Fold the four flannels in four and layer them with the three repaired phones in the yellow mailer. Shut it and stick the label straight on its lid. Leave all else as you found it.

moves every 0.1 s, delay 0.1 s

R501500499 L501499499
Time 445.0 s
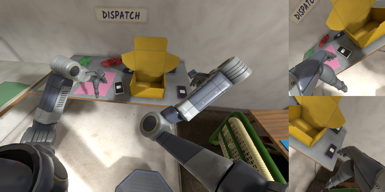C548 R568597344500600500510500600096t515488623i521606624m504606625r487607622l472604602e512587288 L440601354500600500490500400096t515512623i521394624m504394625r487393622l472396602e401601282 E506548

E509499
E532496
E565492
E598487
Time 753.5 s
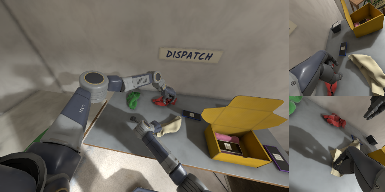C543 R515666339502600503566497575000t514542624i517551625m506545563r490543556l478542551e547630258 L541626371500600500403500476015t515474624i515432626m507457574r490459566l478461560e456556321 E510542

R498502493
R499502496499499500500
hold
hold
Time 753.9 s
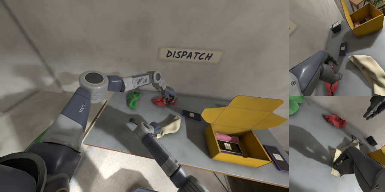C543 R515666337502600503564496576000t513542624i517551626m506545563r490543556l478542551e547631256 L541626371500600500403500476015t515474624i515432626m507457574r490459566l478461560e456556321 E510542

R500501498501499500500 L497500499500501500500t500497500i500505500
R500500497 L494502500t500496500
R500499497502499500500 L490504500499502500500t500496500i500506500
R499498498503498499500 L487505499498503500500t500496500i500506500
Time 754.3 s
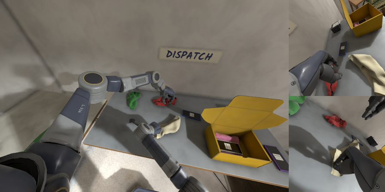C543 R515666337502600505563495577000t513542624i517551625m506545563r490543556l478542551e548631255 L539627372500600499403500478009t515471624i515437626m507457574r490459566l478461560e454558321 E510542

R499497498503497499500 L485507499498504500500t500497500i501506500
R500496498504497500500 L484508499498504500500t500497500i501506500
R500496498505497500500 L483511496498504500500t500497500i501506500
R500497498505497499500 L483512495498504500500t500496500i501506500
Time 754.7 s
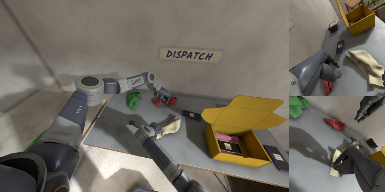C543 R515665337502600510560491579000t513542624i517551625m506545563r490543556l478542551e549632253 L533630371500600497402500483003t515468624i516443626m507457574r490459566l478461560e451561321 E510542

R500497498505497499500 L485514494498504500500t500496500i501506499e492510499
R499498498504496499500i502489496 L485515494498504499500t500496500i500504499e494508500
R499498498505495499500 L486516492498504499500t500496500e492512499
R499499497507494498500t502508498i501492498m500500499r500501499l500500499 L486518489498504500500t500496500e492512499
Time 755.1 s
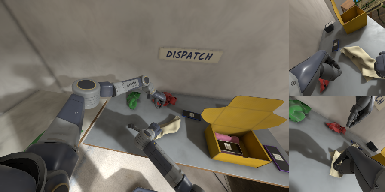C543 R514664337503599517556484582000t513542624i517551626m506545563r490543556l478542551e551633249 L526637369501600493401500489000t515463624i517449625m507457574r490459566l478461560e446564321 E510542

R499499496508494497500t502504499i501495499m500499501r500500501l500499501 L486521484498504500500t500496500e489513498
R499499496508494496500i501496499m500499503r500499503l501499502 L486523481497504500500t500495500
R498499495508494496500t502503498i501498499m500499505r500498505l501499504 L487524480497503500500t500498499i500502499
R498499495508493497500t502504498i501497499m500499505l501499504 L487524479498503500500t500493498i501507498m500500499r500500499l501500498
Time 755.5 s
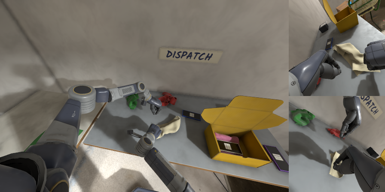C543 R514664336506596528547472584000t514541625i517552626m506544564r490542557l478541552e553635244 L520647362501599489400500495000t515460625i516448626m507457574r490459566l478461560e441570320 E510542

R498500496507493497500i501496499r500499503 L489523480498504500500t500496498i501506498m500500497r500500497l501500497
R499500496507494497500t501503499i500501500m500500503r500499502l500499502 L493522483498503500500i501505499e498512498
R499500497505496498500t501504499i500500499m500500503r500499503l500499502 L495519486498502500500m500500497r500500497l500500498
R500501498503498499500t501505498i500498499m500500502r500500501l500500501 L497516489m500500497r500499498l500499498
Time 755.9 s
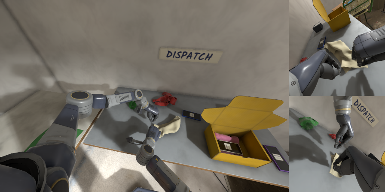C543 R513664335507592539537462585000t514540624i518550625m506544569r490541562l479540556e556636237 L516657355500599486400500499000t515460624i517449626m507457571r490459563l479461557e436576318 E510542

R500502498t501503499i500501500r500500501 L498514491r500499498
R500502498t501503499m500500501r500500501l501500501 L498513493
R499503498t501504499i500501500 L499511496
R500503499i500501500m500500501 L500510497
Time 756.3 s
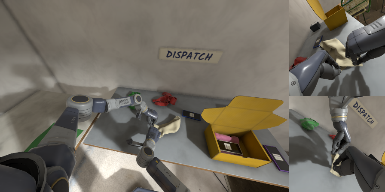C543 R513665334507591540536460584000t514539624i518549625m506543571r490541563l479539557e556636236 L515664351501599486400500500000t515461624i517450625m507457569r490459561l479460555e435581317 E510542

R500503499 L501507498
R501503499 L500505499
R500503499t502508497i501496498 L500503499
Rt502512496i501491496m500500497r500500497l500500498 L500502499
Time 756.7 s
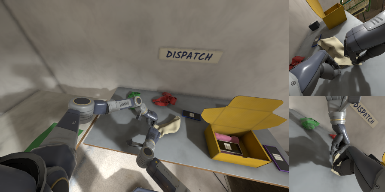C543 R513666334507591541536460584000t514539624i518550625m506543572r490541564l479539558e556636236 L515667351500599486400500500000t515461624i517450625m507457569r490459561l479460555e436583317 E510542

R501503500t502512496 Lt501491497i501508497m500500499r500500499l500500499
Rt502512497m500500497l500500498 Lt501489496i501510496m500500497r500499497l500499498
Rm500500497r500500497l501501498
Ri501491497m500500497l501501498 Lt501489497m500500497r500499497l500499498
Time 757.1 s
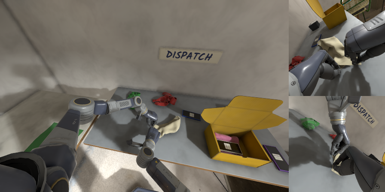C542 R513666335507591541536460584000t513541624i518548625m506543568r490541561l479539555e556636236 L515667352501599486400500500000t515460624i517450625m507456566r490458559l478459554e436583317 E510542

Rt503512496m500500497r500500497l500501498 Lm500499497r500499498l500499498
Rt504513496i501490496m500500497r500501497l500500498 Lr500499498
Rt503512497l500500498
Rm500501498l500501498 Lm500499499l500500499
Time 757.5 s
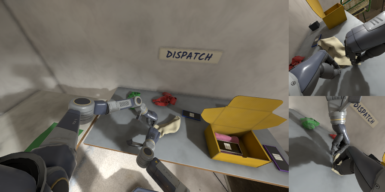C542 R513666335507591540536460584000t513543624i518551626m506544565r490541558l479540553e556636236 L515667352501599486400500500000t515460624i517450625m507456564r490457557l478458552e436583317 E510542

R501502499r499501499
Rm500501499
Rm500501499r499501499
Rr500501499l500501500
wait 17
R501502498 L501501501
R500502496 L501501503
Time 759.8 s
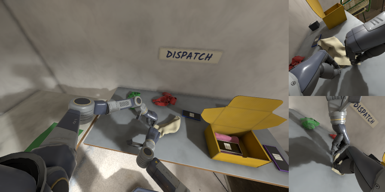C542 R513666335507591541536460584000t513544624i518552626m506545562r490543556l478542551e557636236 L515667352500599486400500500000t515460624i517450625m507455563r490457556l478458551e436583317 E510542

R499502493 L501501506
R498501490 L500502509
R498501489 L500502510
R497502489 L500502511e512500502
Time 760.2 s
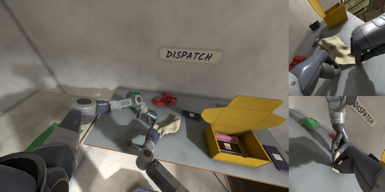C542 R512666332507591541536460584000t513544624i518552626m506545562r490543556l478542551e557636234 L515667355501599485400501500000t515459624i517450625m507455563r490457556l478458551e439584317 E510542

R497501490 L501502511
R497501490 L500502512
R497501489 L500502512
R497501489 L500502511
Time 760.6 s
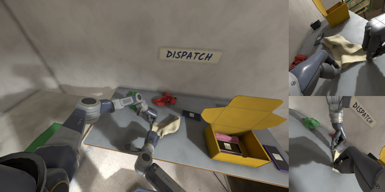C542 R511666328507591541536460584000t512544624i518552626m506545562r490543556l478542551e557636233 L515667359501599485400501500000t515459624i517450625m507455563r490457556l478458551e443584318 E510542

R498501489 L501502511
R498501489 L500502511
R497501490 L500502511
R496501490 L501502511
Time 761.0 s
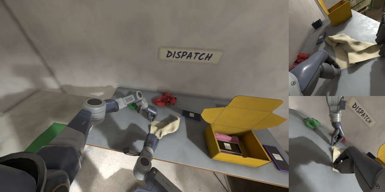C542 R510666324507591541536460584000t512544624i518552626m506545562r490543556l478542551e558636231 L516667364501599485400500500000t515459624i517450625m507455563r490457556l478458551e449586318 E510542

R497501490 L501502510
R498501490 L500502509
R498501492 L500502507
R499501495 L500502505
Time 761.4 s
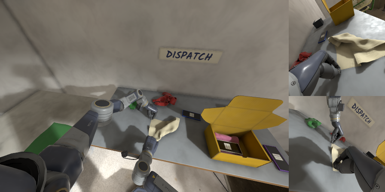C542 R508666320507591541536460584000t512544624i518552626m506545562r490543556l478542551e559636229 L516667369501599485400500500000t515459624i517450625m507455563r490457556l478458551e459587317 E510542

R499501497
hold
R500501499
hold
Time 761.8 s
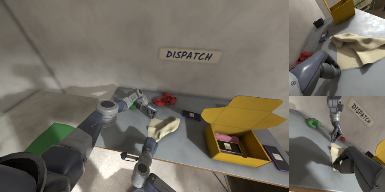C542 R508666319507591540536460584000t512544624i518552626m506545562r490543556l478542551e559636229 L516667370501599485400500500000t515460624i517450625m507455563r490457556l478458551e461588317 E510542

L499502499
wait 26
R500498500498500500500 L499499499501499501500
R500495500497500501500t503503498i500493497m500499502r500499502l501499501 L499496498502498501500t501496498i501504498m500501502r500501501l501501501
R500493501497501501500t503491500i499506500m500499506r500499504l501499503 L500493498502496500500t500507500i499492501m500501506r500502503l501502505
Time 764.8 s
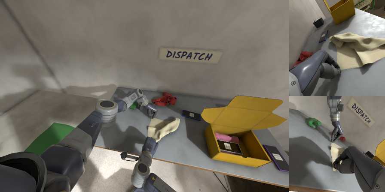C542 R508666318507592539536462585000t512544624i518552626m506545563r490543556l478542551e559636230 L516667370500599486400499499000t515460624i517450625m507455563r490457556l478458551e457586317 E510542

R500491501495502501500t503483500i498520501m500499510r500498508l501497506 L501491497503495500500t500515500i498481501m500501510r500503507
R501492501493502502500t502483500i497518500m500500508l501498506 L501492495504493500500t500516500i498482500r500502508
R502495502491503502500m500500506r500500504 L502493495504492500500e477489502
R502496504489503502500t500494500m500500502r500500502l500499502 L502495495504491500500m500500502l500500502e482489502
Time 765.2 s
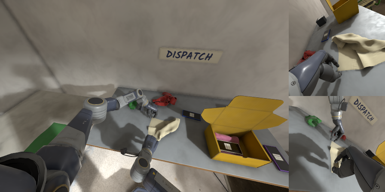C543 R508663319505595530539470587013t515528624i516568626m506544572r490541563l479539557e557636234 L516664369501600491401500490014t515473624i515433626m507456573r490460564l478460556e445582318 E510542

R502496505488503502500m500500501r500500502l500500502 L503496494504491500500r500500502e484490501
R502497505488503503500m500500501 L504496494504491500500e488490501
R503498505488503503500 L505497493504491500500l500500502e491489501
R503498505490503502500 L505498493504492500500e494489501
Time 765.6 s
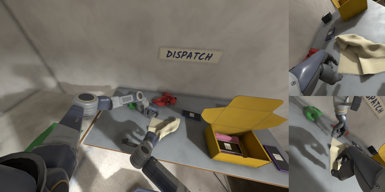C543 R509662320503599515544485589018t515524624i515570625m506544574r490541565l479539559e554636240 L518662368501600496402500478018t515476624i515430625m507456574r490460566l478460558e440578319 E510542

R502499504493502501500 L503499494503494500500e497492501
R501499502496501501500 L502499497l501501501e501496501
hold
hold
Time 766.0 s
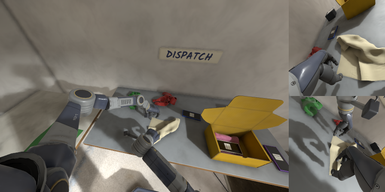C543 R509662322501600503547497588018t515524624i515570626m506544574r490541566l479539560e552634245 L519662366501600501405501469018t515477624i515430625m507456574r490460566l478460559e438574319 E510542

hold
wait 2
L501499498
hold
hold
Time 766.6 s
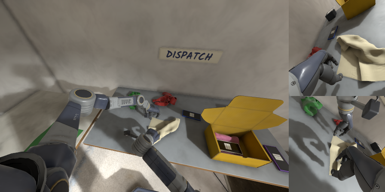C543 R509662322501600503547497588018t515524624i515570626m506544574r490541566l479539560e552634245 L519662366501600500405501469018t515477624i515430625m507456574r490460567l479461560e439574319 E510542

hold
R501501499500498500500 L501501498500498499500
R502502498500496500500 L503502496500495499500
R503503498500495500500 L503503495501494500500
R503504499500494500500 L503503495501494499500
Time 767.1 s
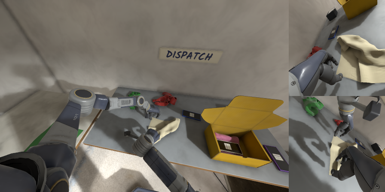C543 R510662321501600503543497590018t515524624i515570626m506544574r490541566l479539560e553635243 L520663365502600500406502465018t515477624i515430625m507456574r490460567l479461560e439573319 E510542

R502504500500493500500 L502504495500493499500
R501505499500494500500 L501505497500494499500
R501506499500496500500 L501505498501497500500
R501506499 L501506499
